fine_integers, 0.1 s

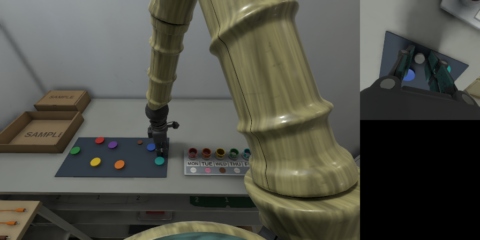R 592 -154 28, 0 -1 -100, -95 32 0, 37. Base. Head -24 42. Camera 126 -35 639, 67 -31 -67, -41 -91 0
59239,-15402,2824,18263,-25520,72,3665,0,0,0,-4256,7383

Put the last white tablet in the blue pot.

59249,-15409,2825,18269,-25518,72,1765,13,2,1,-4226,7383
